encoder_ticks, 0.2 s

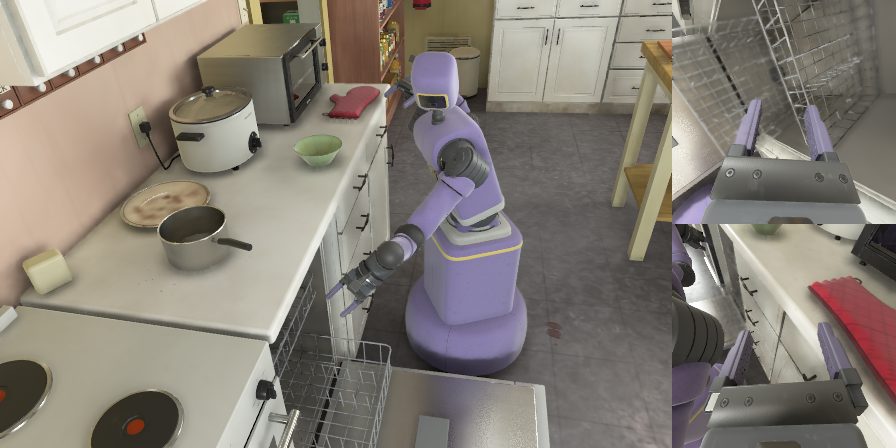R joints -41 24 124 130 157 -85 130, 165 -280 863, 83 51 -24, 56 -79 26, 68. L joints 64 7 50 92 8 -94 173, 516 384 644, 75 0 -66, 45 -74 51, 45. Torso joints 45. Camera 626 1285 1496, -11 -82 -56, -98 19 -8
1579,2318,3457,3528,3838,1085,3530,68,2780,2128,2622,3090,2136,978,4014,45,45

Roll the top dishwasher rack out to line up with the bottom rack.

1563,2306,3452,3527,3848,1090,3510,68,2782,2130,2621,3092,2136,974,4015,45,43
